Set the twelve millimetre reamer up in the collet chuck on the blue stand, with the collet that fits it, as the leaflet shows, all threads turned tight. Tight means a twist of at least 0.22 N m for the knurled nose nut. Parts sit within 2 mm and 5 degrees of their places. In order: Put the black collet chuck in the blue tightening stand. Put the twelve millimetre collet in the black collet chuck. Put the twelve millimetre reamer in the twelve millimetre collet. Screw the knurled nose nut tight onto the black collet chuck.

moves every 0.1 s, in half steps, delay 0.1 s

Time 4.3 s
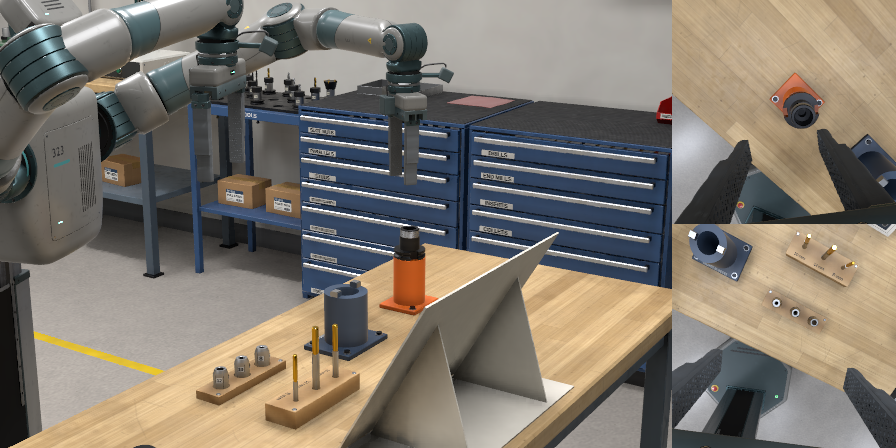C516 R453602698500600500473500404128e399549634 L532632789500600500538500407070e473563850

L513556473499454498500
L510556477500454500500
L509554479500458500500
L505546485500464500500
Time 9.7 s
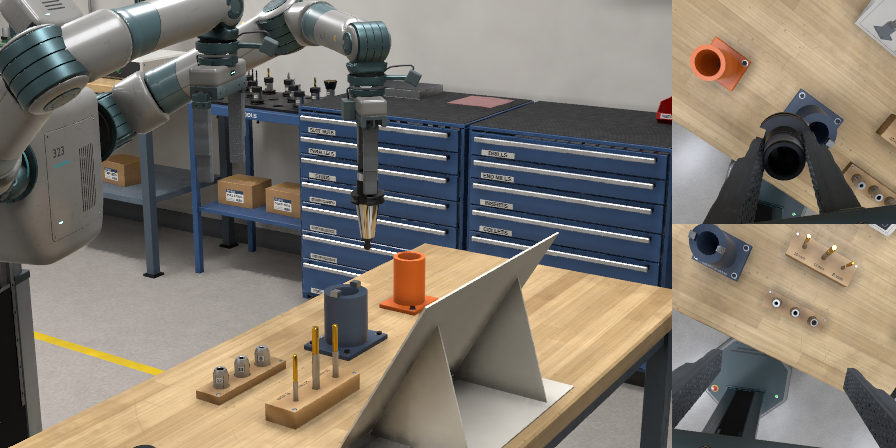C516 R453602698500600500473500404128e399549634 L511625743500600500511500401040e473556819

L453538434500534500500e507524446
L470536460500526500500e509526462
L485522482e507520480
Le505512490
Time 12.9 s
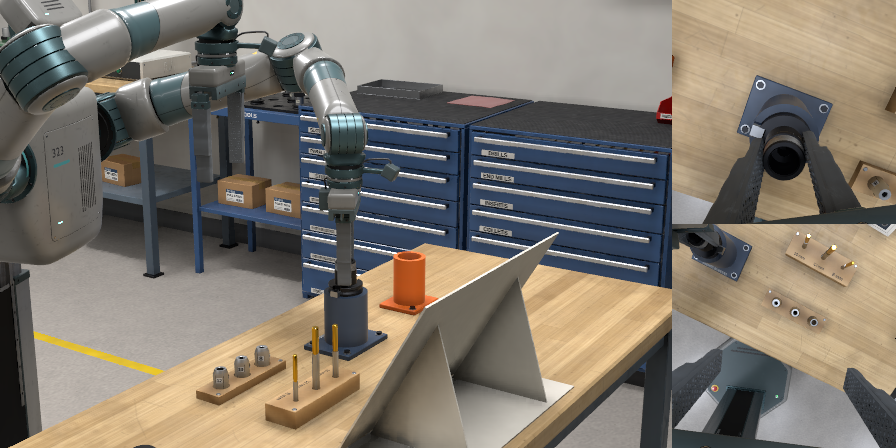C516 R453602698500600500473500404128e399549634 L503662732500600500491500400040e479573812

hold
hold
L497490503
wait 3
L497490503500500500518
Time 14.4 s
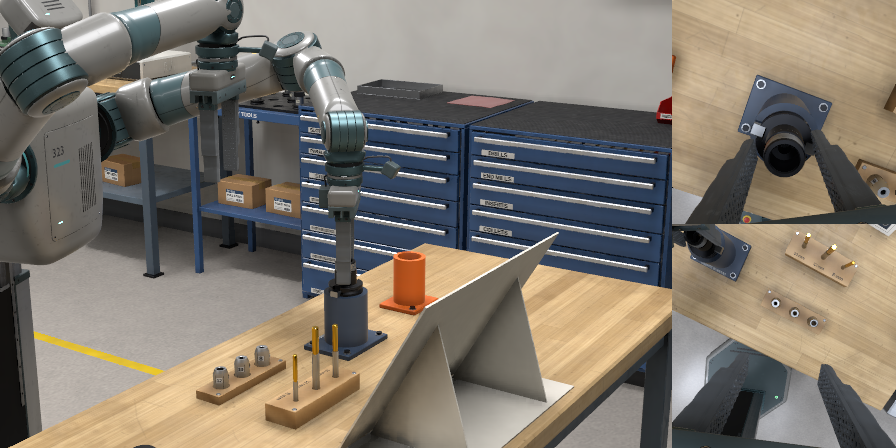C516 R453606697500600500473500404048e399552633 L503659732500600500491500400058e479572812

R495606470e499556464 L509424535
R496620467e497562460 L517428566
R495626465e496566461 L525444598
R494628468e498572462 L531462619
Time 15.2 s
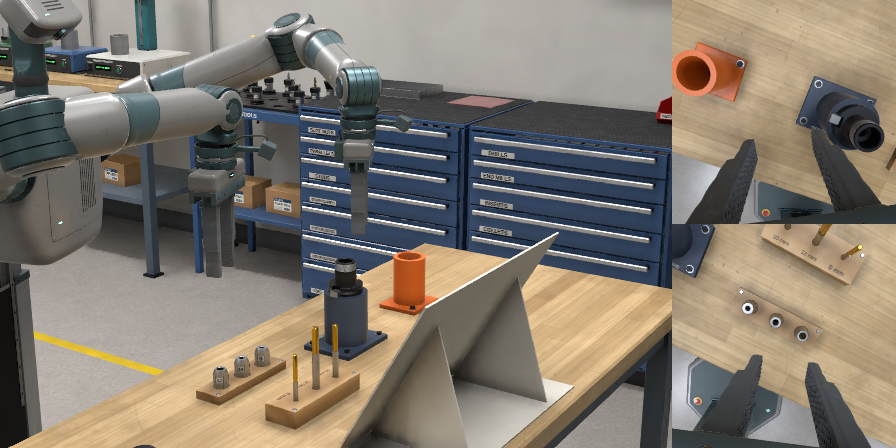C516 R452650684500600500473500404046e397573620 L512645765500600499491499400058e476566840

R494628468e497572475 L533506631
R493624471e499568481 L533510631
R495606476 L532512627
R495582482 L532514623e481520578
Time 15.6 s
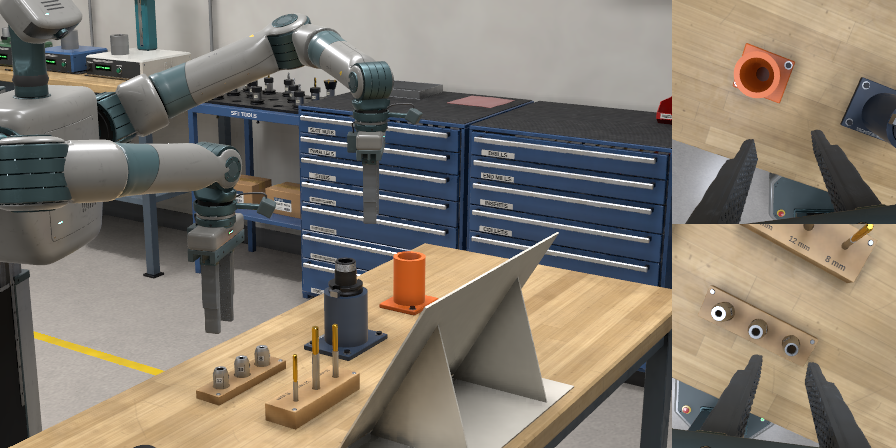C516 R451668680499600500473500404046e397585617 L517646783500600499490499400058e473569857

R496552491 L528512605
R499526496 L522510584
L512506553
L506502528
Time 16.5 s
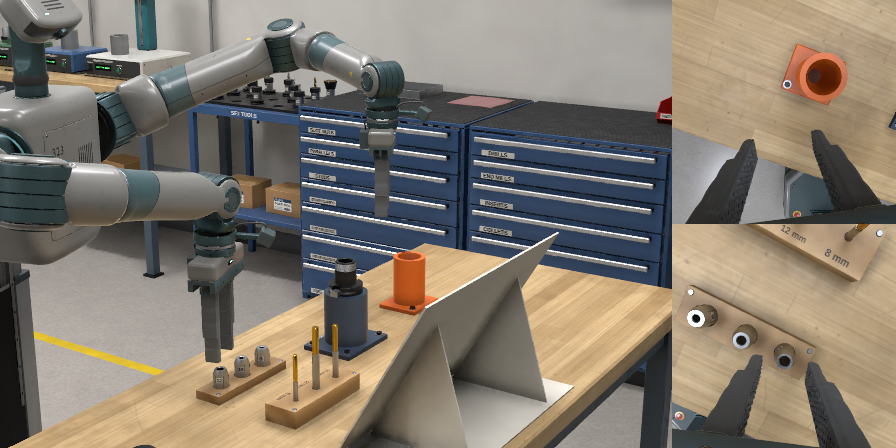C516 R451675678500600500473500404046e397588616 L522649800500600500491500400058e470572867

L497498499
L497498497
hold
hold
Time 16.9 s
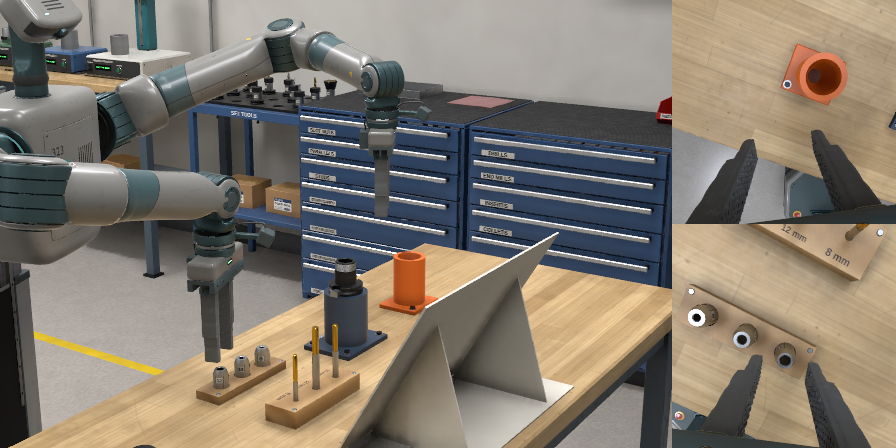C516 R451675679500600500473500404046e397588616 L522649800500600500491500400058e470572867

hold
R498500501
R500512500
R499526498499500498500
R499538498
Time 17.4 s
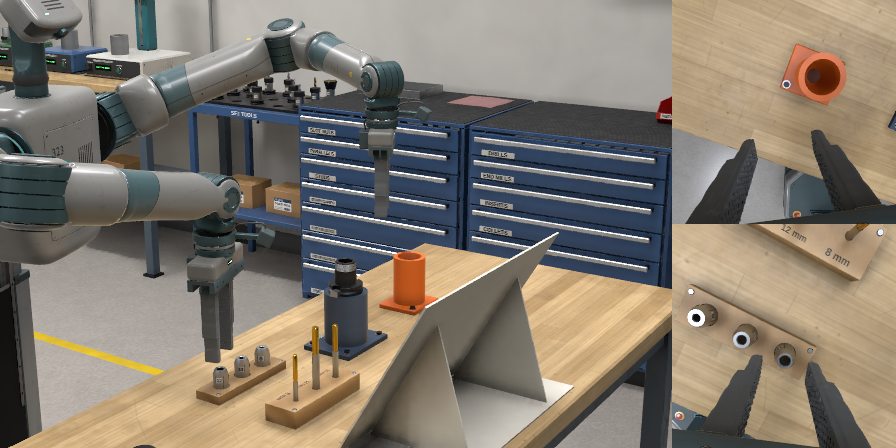C516 R451676678500600500473500404046e397589616 L522649799500600500491500400058e470572867

R499544498
R498538501
R498532501
R498518501
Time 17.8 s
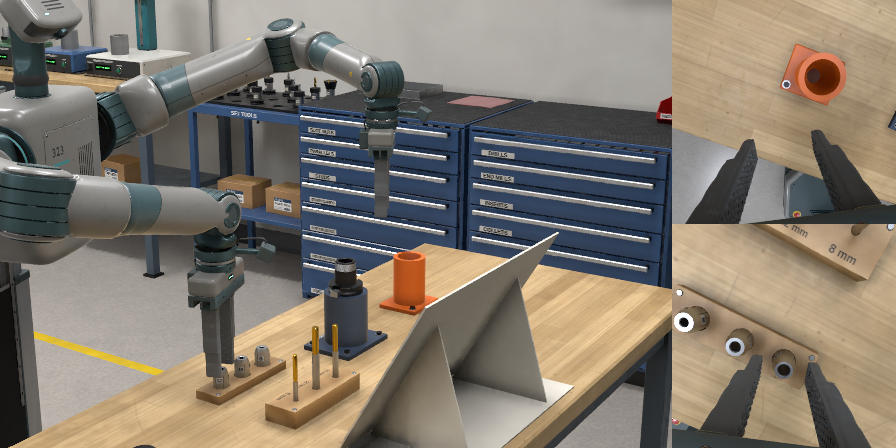C516 R451683678500600500473500404046e398593616 L522649799500600500491500400058e470572867

hold
R498502501
R498500501500500500460
R498500501500500500460
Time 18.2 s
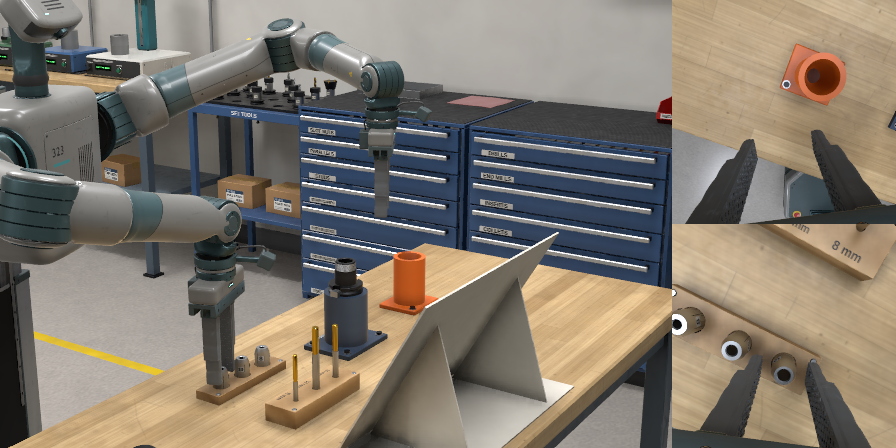C516 R451685678500600500473500404046e398594616 L522649799500600500491500400058e470572867

R498498501500500500460
R498498501500500500490
R498496501500500500490
R498482501500500500490
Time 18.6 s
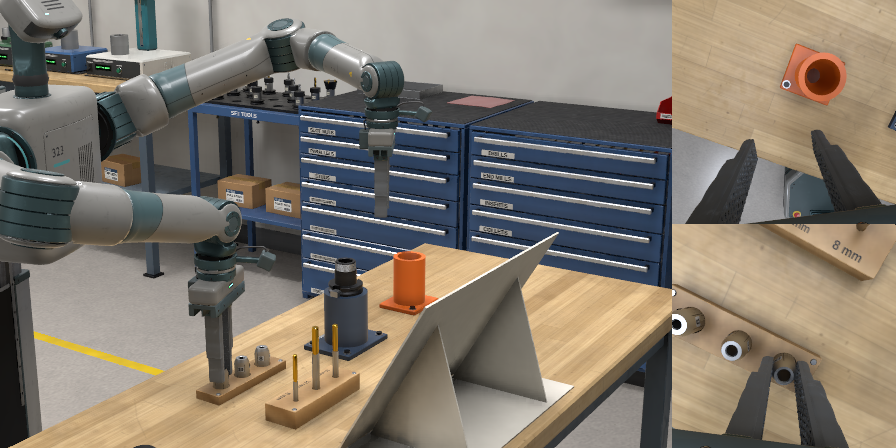C516 R451685678500600500473500404023e398594616 L522649799500600500491500400058e470572867

R499464503
R505436509e503462507
R513412516
R530398533
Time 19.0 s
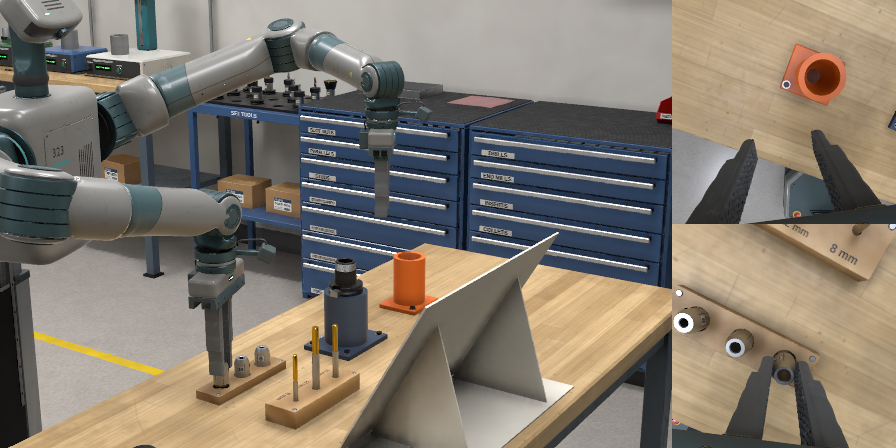C516 R452679679500600500473500404023e398589616 L522649799500600500491500400058e470572867

R547398550
R561406564
R570416576e578450569
R577424582e581454576
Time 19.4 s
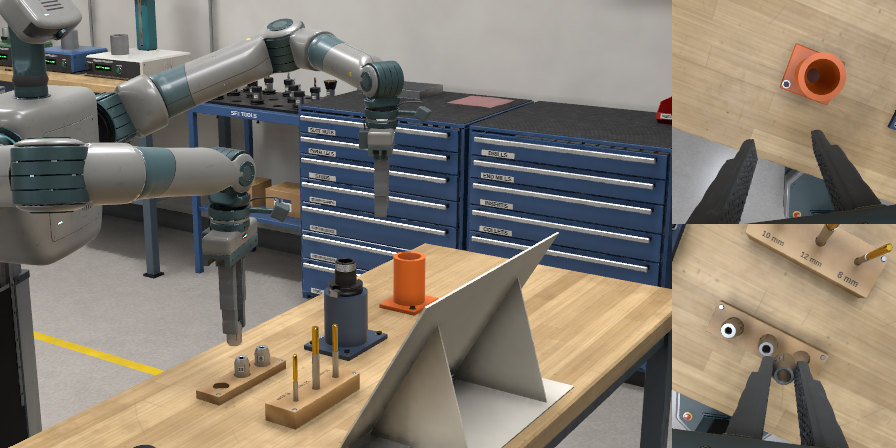C516 R460662687500600500473500404023e407580624 L522649799500600500491500400058e470572867

R577432584e581458582
R581438587
R583444588
R584450590
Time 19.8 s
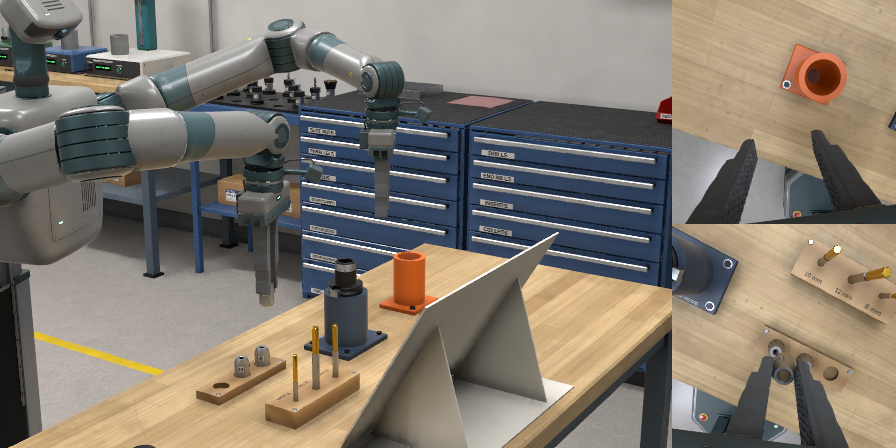C516 R473651701500600500473500404023e420574639 L522649800500600500491500400058e470572867

R587454591
R587460591e571484606
R587464591
R584470590
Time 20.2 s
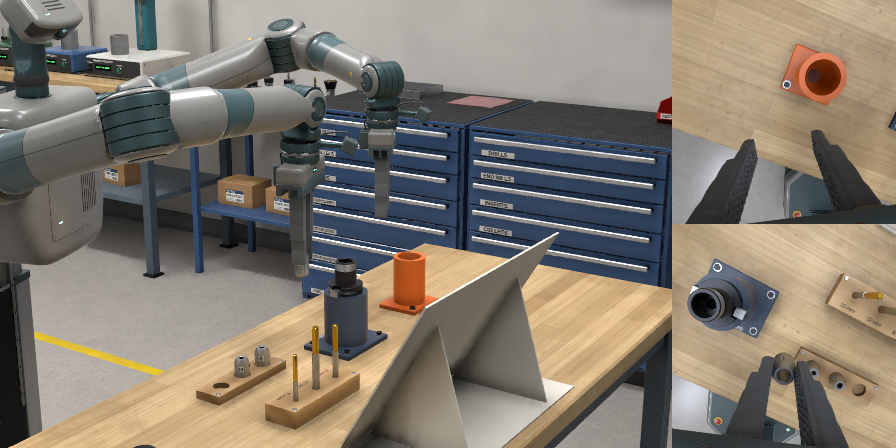C516 R488644716499600500473500404023e432571656 L522649800500600500491500400058e470572867

R580478585
R565492567
R546502547
R525506525
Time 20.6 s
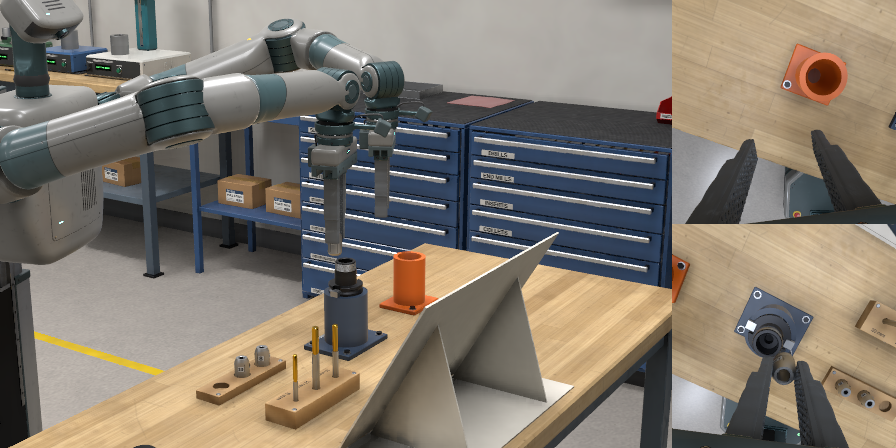C516 R502642731499600500473499404023e440572672 L522649800500600500491500400058e470572867

hold
hold
hold
hold
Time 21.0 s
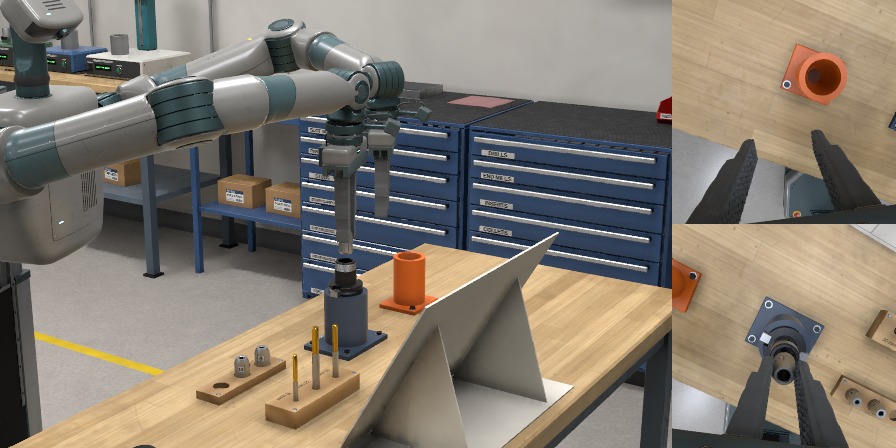C516 R503642732500600500473500404023e441573673 L522649800500600500491500400058e470572867

hold
hold
hold
R494496496
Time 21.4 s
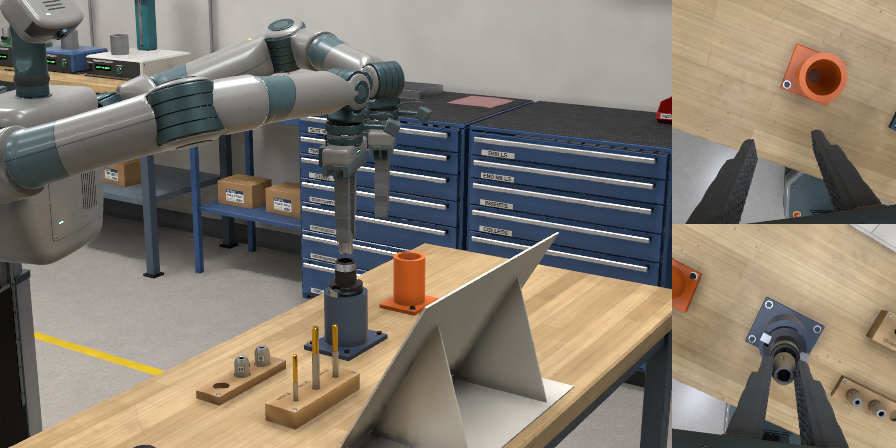C516 R503642732500600500473500404023e441573673 L522649800500600500491500400058e470572867

hold
hold
R496496500
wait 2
R497506499
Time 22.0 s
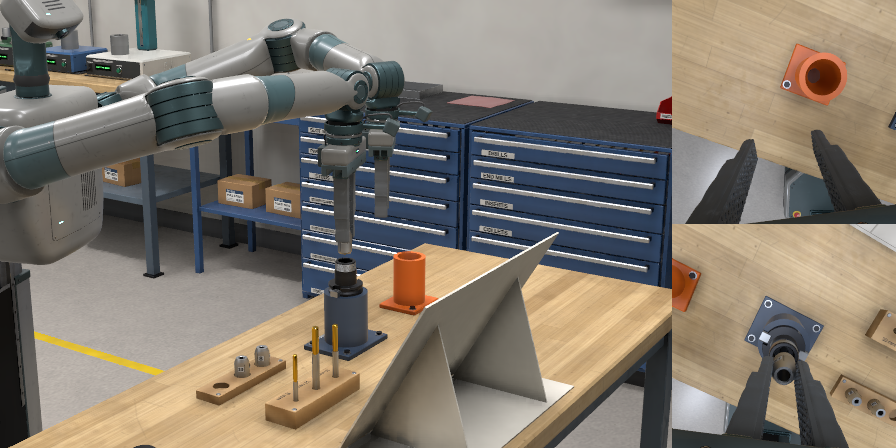C516 R503642732500600500473500404023e441572673 L522649800500600500491500400058e470572867

R497516499
R497524497
R497526497
R497526497
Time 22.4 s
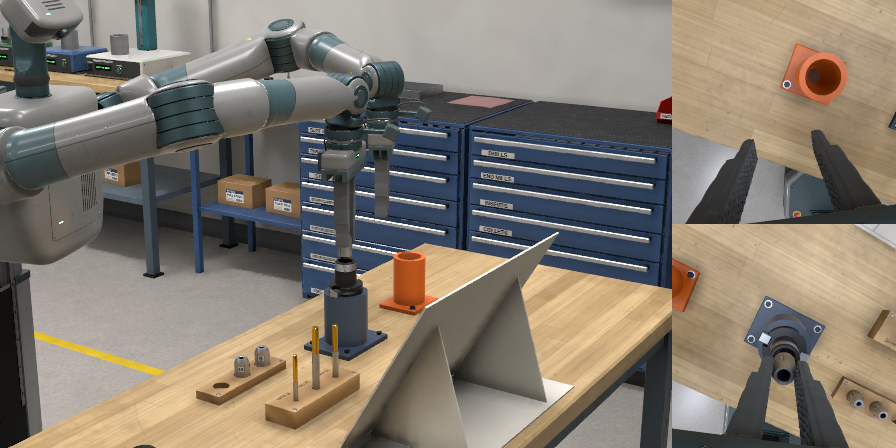C516 R503645732500600500473500404023e442574673 L522649800500600500491500400058e470572867

R497528499
R497528499
R496528500
R496520500
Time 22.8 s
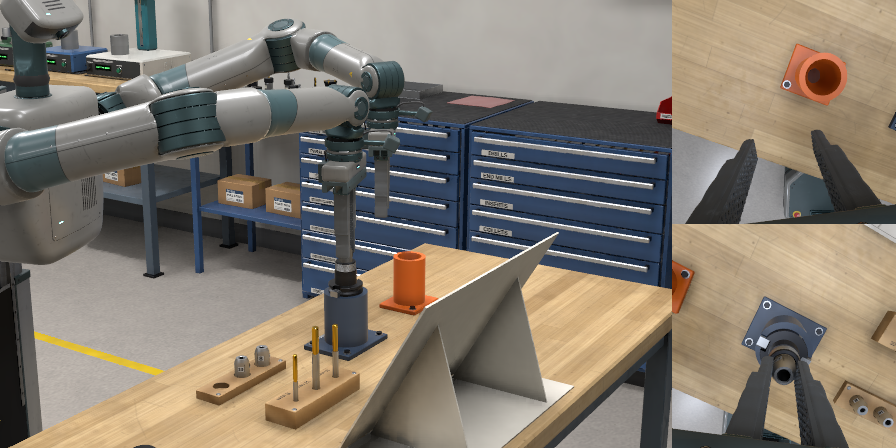C516 R503651732500600500473500404023e442577672 L522649800500600500491500400058e470572867

hold
hold
hold
R496498500500500500521
hold
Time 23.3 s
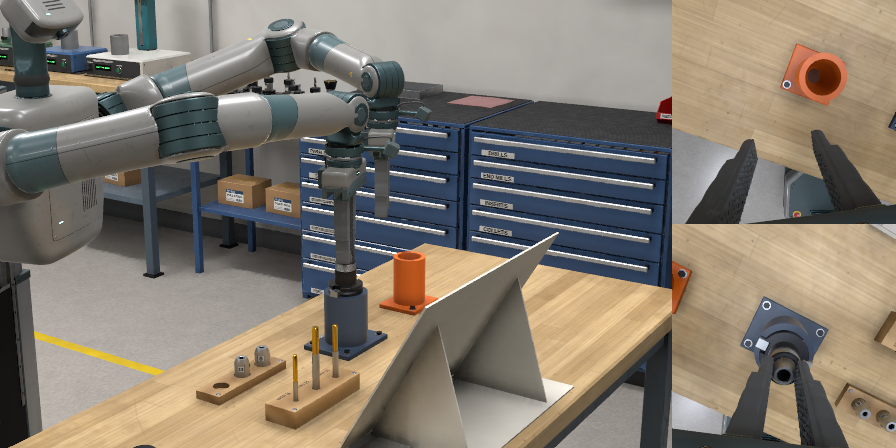C516 R503652732500600500473500404023e442578672 L522649800500600500491500400058e470572867

hold
hold
R497496497
R499482496
R496466491
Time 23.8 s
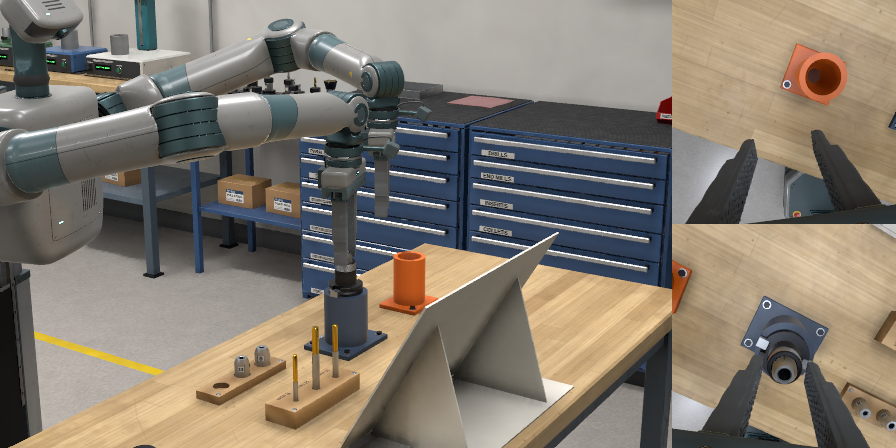C516 R503652732500600500473500404044e442578672 L522649800500600500491500400058e470572867

R492452469e485474484
R484448442500500500494
R477454406
R474466382
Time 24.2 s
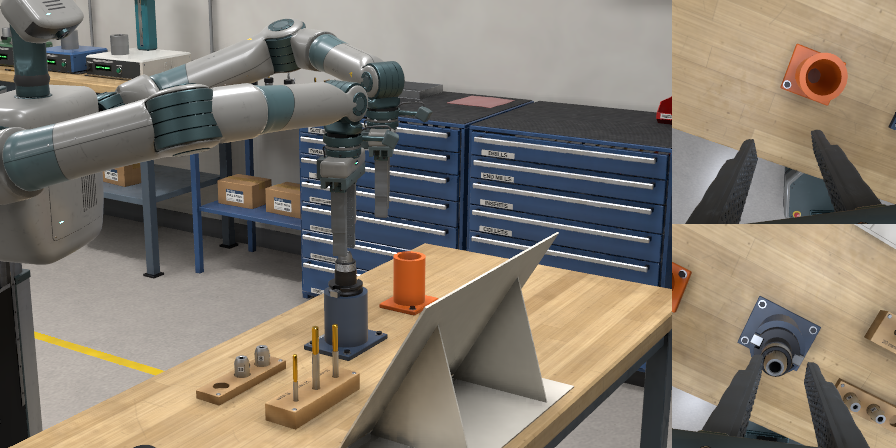C516 R502645727500600500473500404038e438573666 L522649800500600500491500400058e470572867

R470480368
R471490363
R469498364e445508412
R469506364e442512415
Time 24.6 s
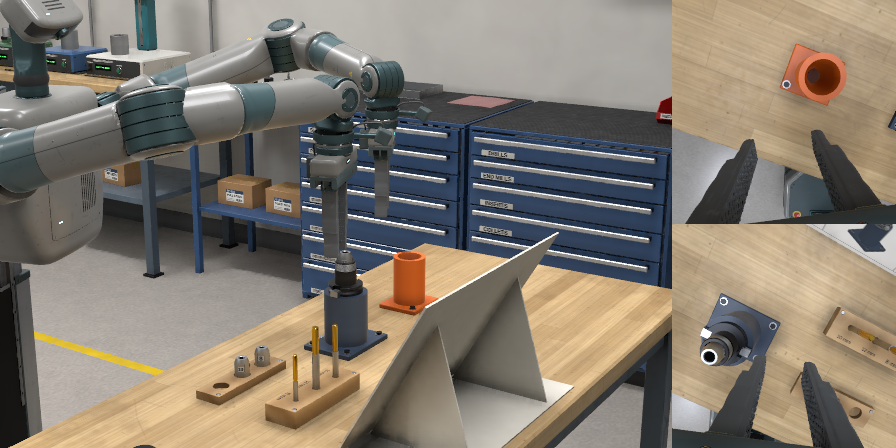C516 R498642705501600500473500404038e429573650 L522649799500600500491500400058e470572867

R469514364e441516420
R470522366e443524425
R472532372501500502500e448532432
R474540383e454536441
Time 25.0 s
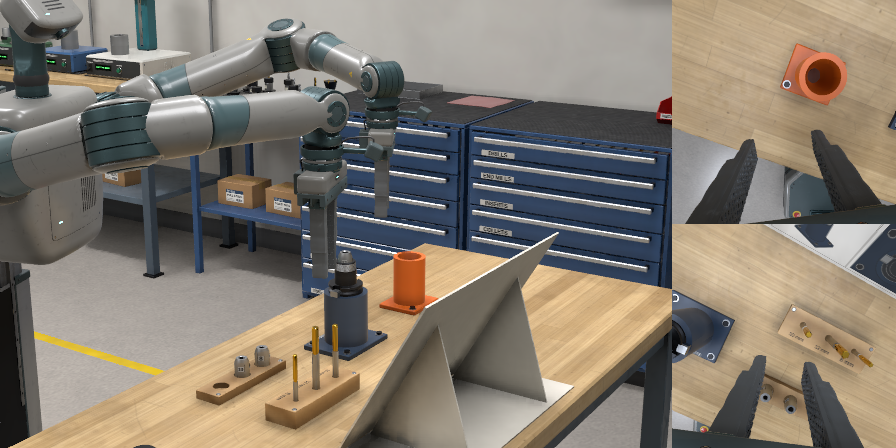C516 R493644683500600500473500404038e419576636 L522649800500600500491500400058e470572867

R479544412e466536455
R485542444e481528473
R492530473
hold
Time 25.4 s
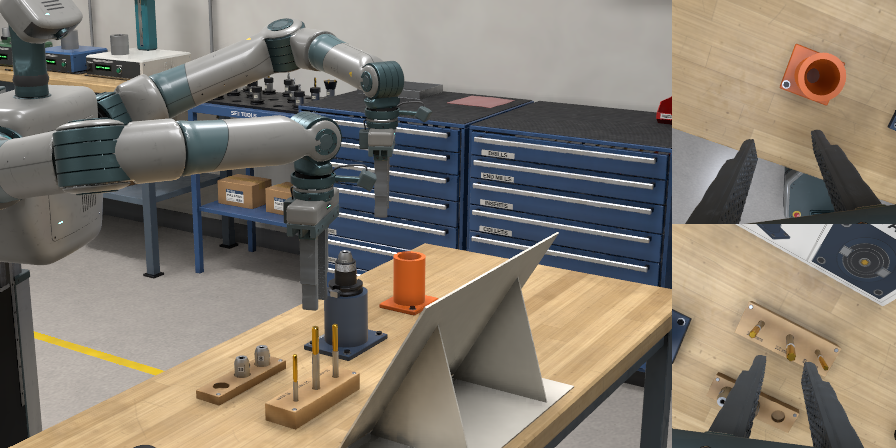C516 R491652668500600501473501404038e414581630 L522649799500600500491500400058e470572867

hold
hold
hold
hold
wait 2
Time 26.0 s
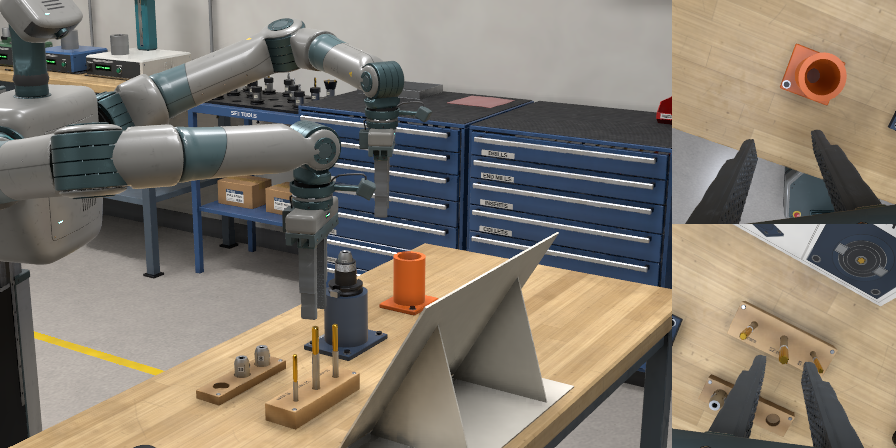C516 R491653668500600500473500404038e414581630 L522649799500600500491500400058e470572867

R499498503
hold
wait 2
R497514499499500498500
R497532499
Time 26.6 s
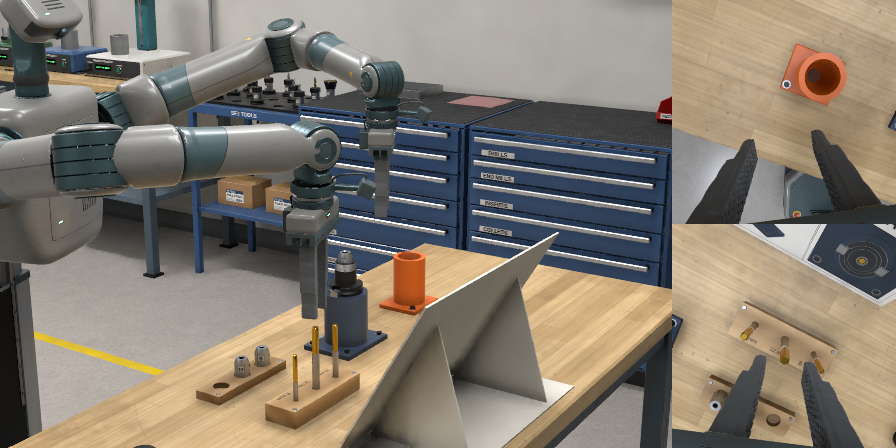C516 R491653668500600500473500404038e414581630 L522649800500600500491500400058e470572867

R497564499
R499584498
R499588498
R500578500
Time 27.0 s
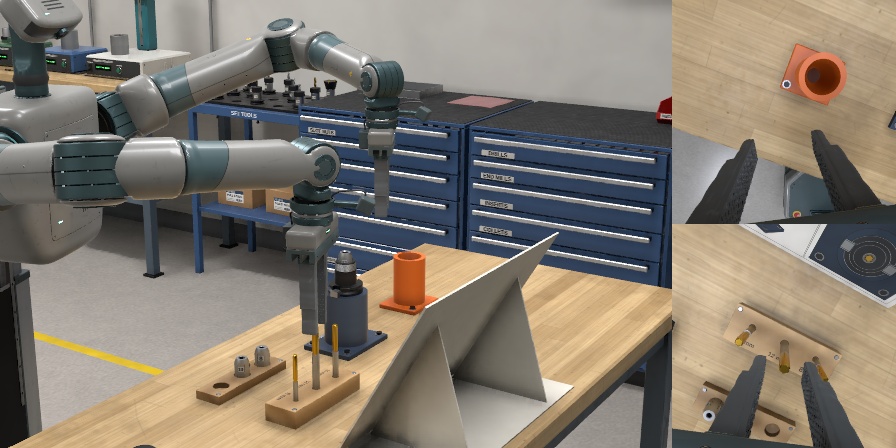C516 R491665668500600500473500404038e415587629 L522649800500600500491500400058e470572867

R498560501
R496542501
R496524501
hold
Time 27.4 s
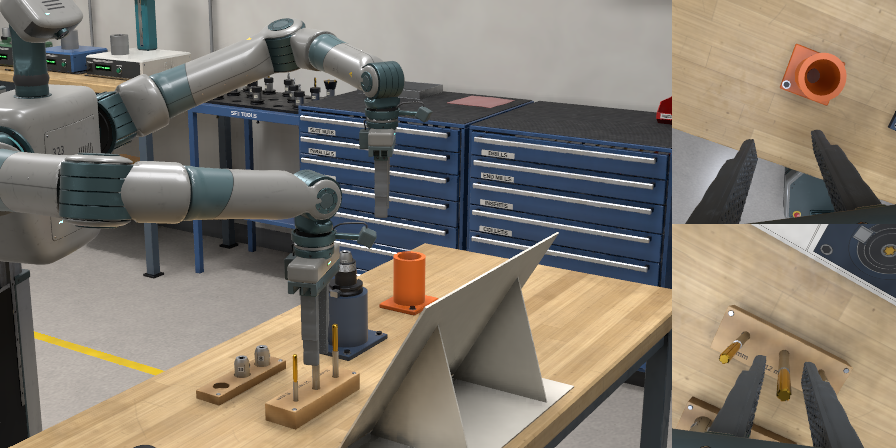C516 R491674668500600500473500404038e416592629 L522649800500600500491500400058e470571867

hold
R497498499500500500462
hold
hold
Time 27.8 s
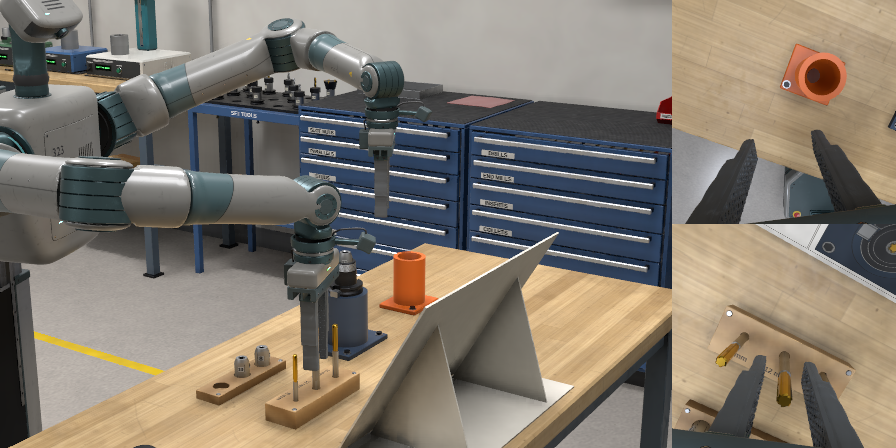C516 R491674668500600500473500404011e416592629 L522649800500600500491500400058e470572867

hold
R498496501
R498482501e505488507
R498464501
R498434501
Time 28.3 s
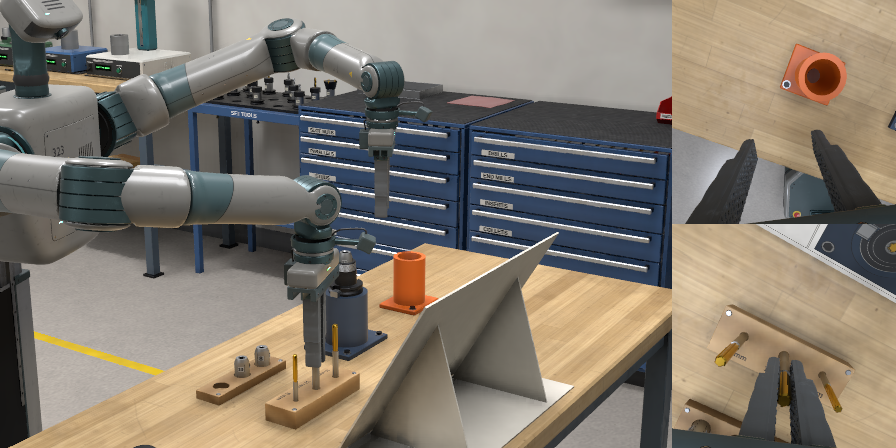C516 R491673668500600500473500404011e416591629 L522649799500600500491500400058e470572867

R498410505
R501386515
R503376529
R509374550e521436539
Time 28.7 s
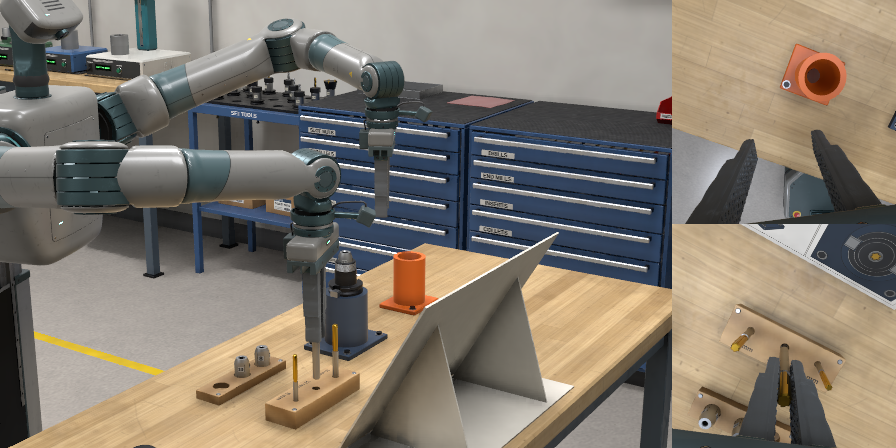C516 R491659669500600500473500404011e415583630 L522649799500600500491500400058e470572867

R510382571e530436550
R515394589e539440562
R517406600
R519418611
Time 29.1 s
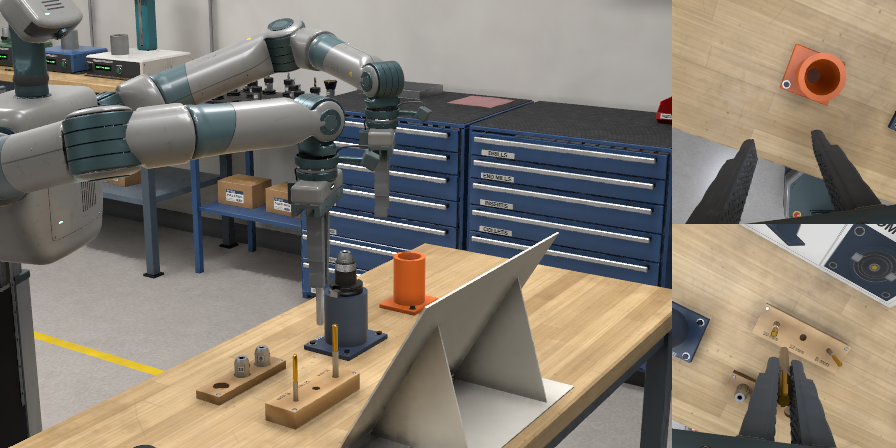C516 R493640680500600500473500404011e420572639 L522649800500600500491500400058e470572867

R519428617
R522440622
R520448625e551468594
R522458629
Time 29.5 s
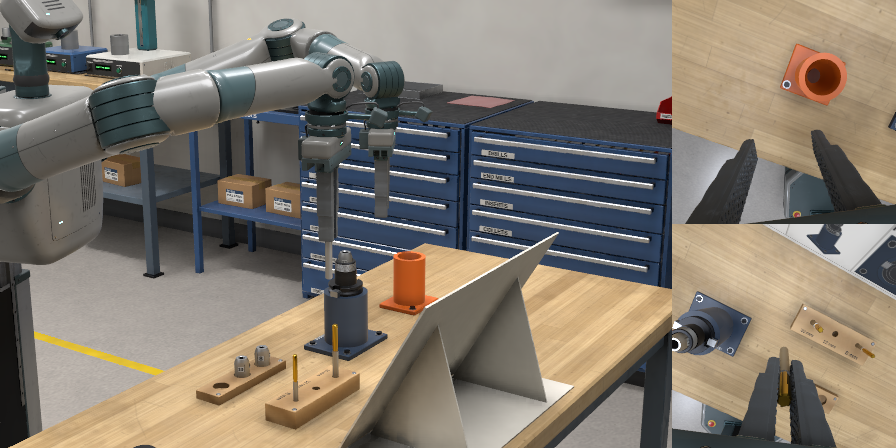C516 R497628700500600500473500404011e428566653 L522649800500600500491500400058e470572867

R523468631
R522484629
R521498621
R515516593
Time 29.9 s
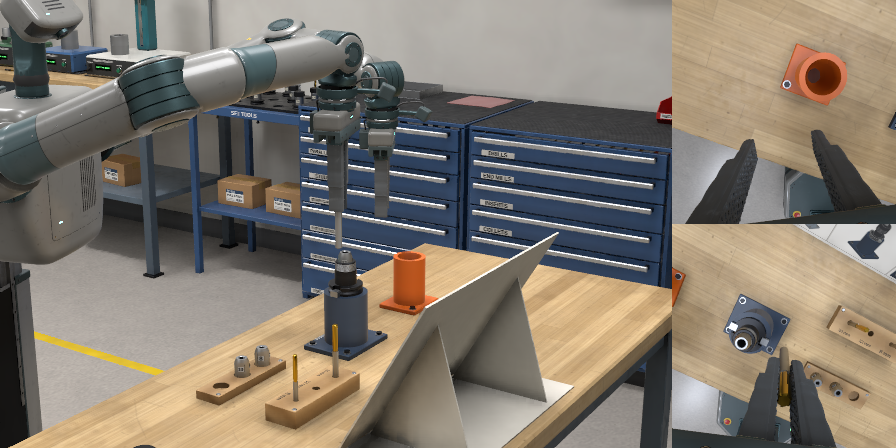C516 R501624722500600500473500404011e436563670 L522649800500600500491500400058e470572867

R509526561
R503522529
hold
hold
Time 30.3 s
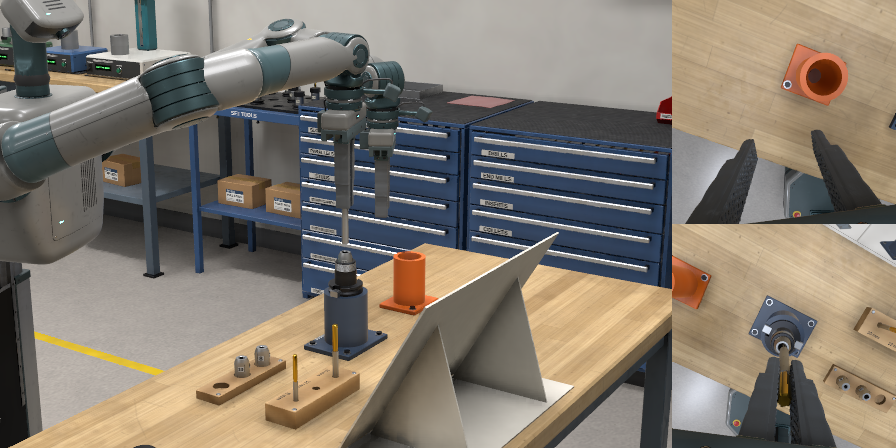C516 R503628732500600500473500404011e439565675 L522649800500600500491500400058e470572867

hold
hold
R495504498
R495510498
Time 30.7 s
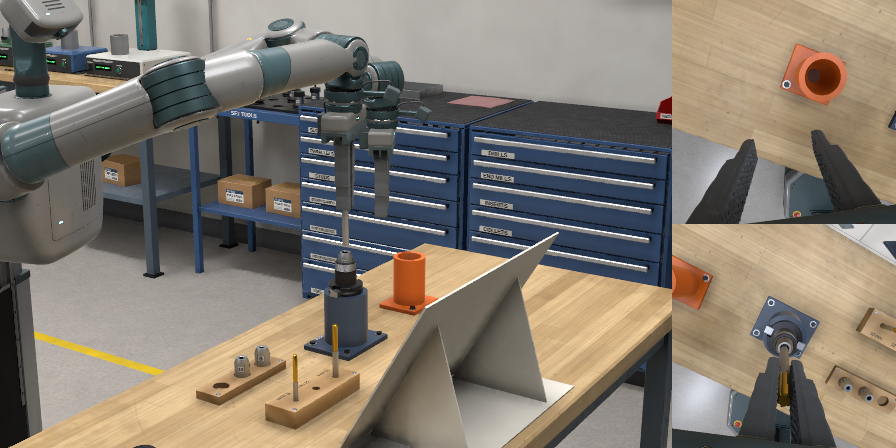C516 R503628732500600500473500404011e439566675 L522649800500600500491500400058e470572867

R494516496
R497516497e503506503
R497516497
R497518499
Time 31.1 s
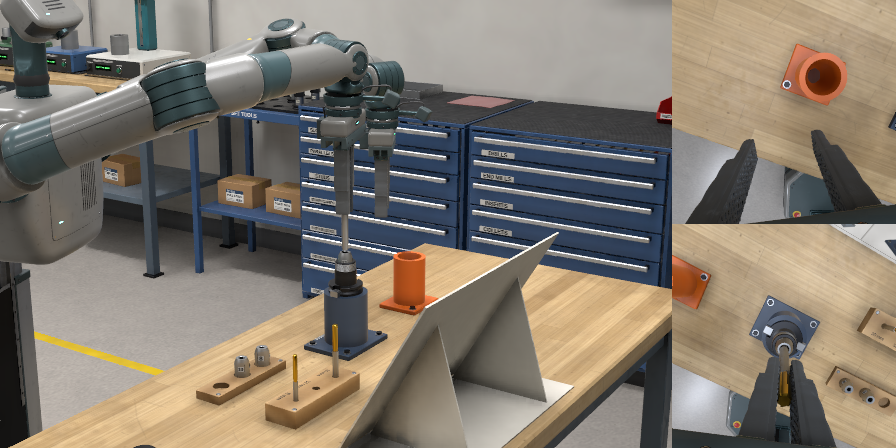C516 R503631732500600500473500404011e439566675 L522649800500600500491500400058e470572867

R496526500
R495534498
R495544498
R497546499
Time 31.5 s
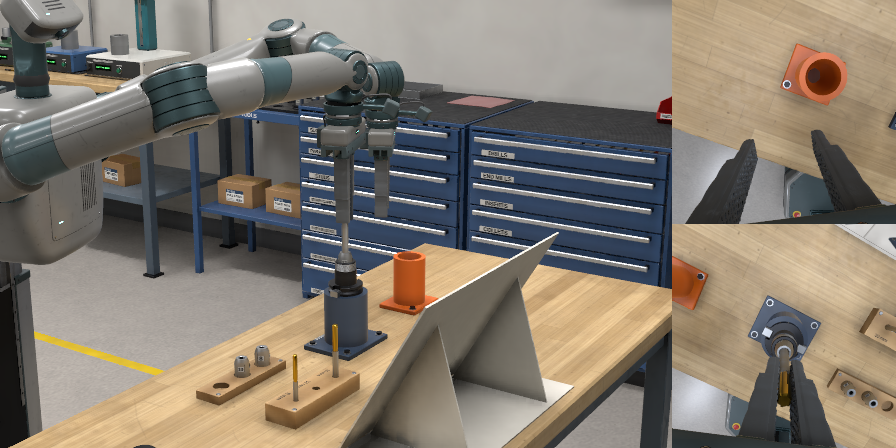C516 R503636732500600500473500404011e440569674 L522649800500600500491500400058e470572867

R497544499
R497538499
R496532500
R496522500
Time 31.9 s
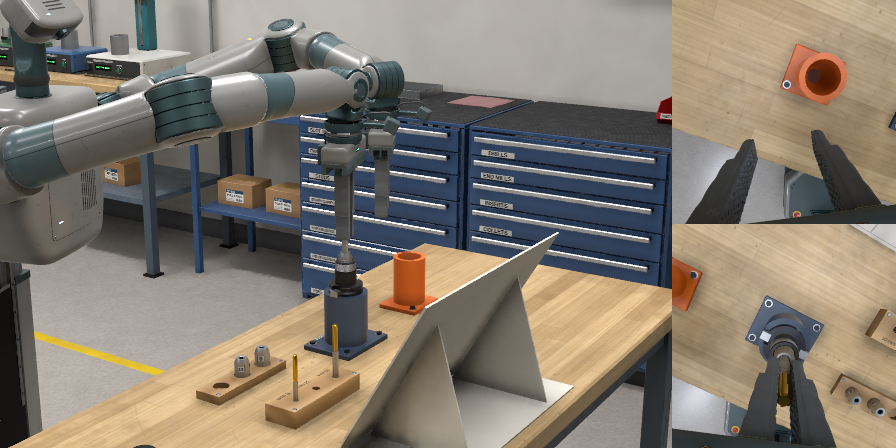C516 R503643732500600500473500404011e441573673 L522649800500600500491500400058e470572867

R495512498
hold
hold
hold
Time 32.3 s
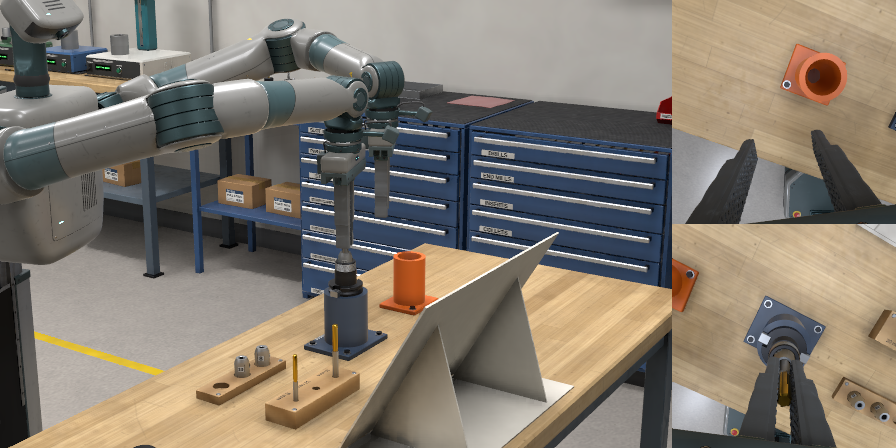C516 R503645732500600500473500404011e441574672 L522649800500600500491500400058e470572867

R497500499500500500519
hold
hold
hold
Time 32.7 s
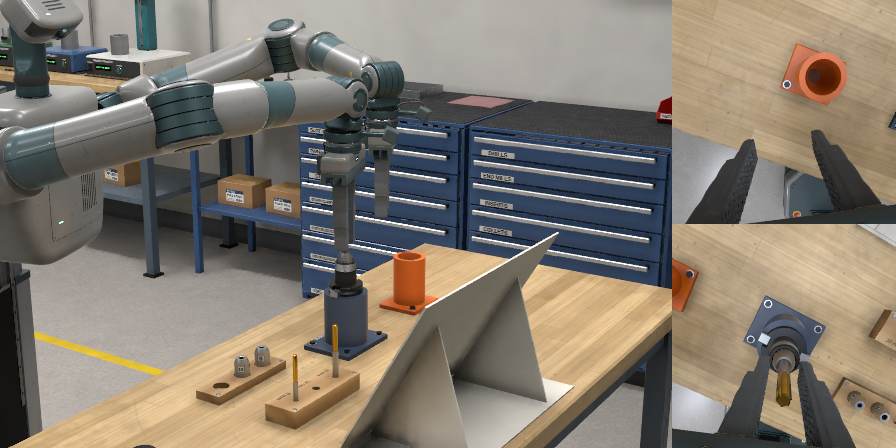C516 R503646732500600500473500404030e441574673 L522649800500600500491500400058e470572867

R497488499500500500540
R496470500500500500540
R496442500500500500513
R495414498
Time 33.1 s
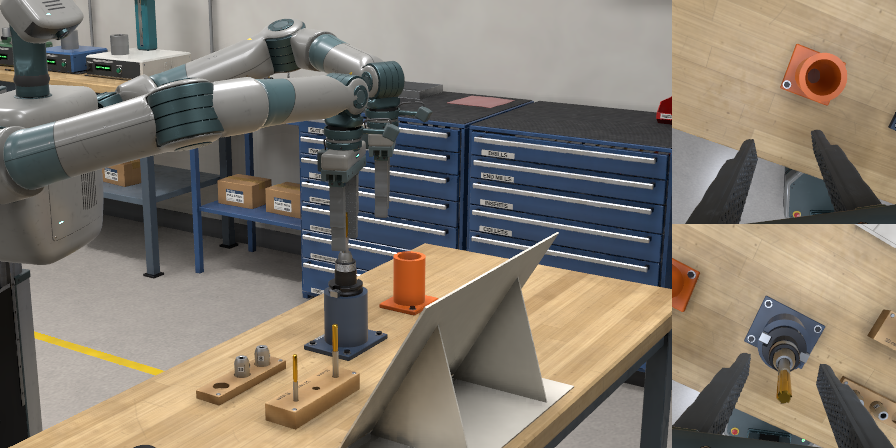C516 R503642732500600500473500404074e441572673 L522649800500600500491500400058e470572867

R491404488
R480410469e477454490
R462434442500502500500
R445462412
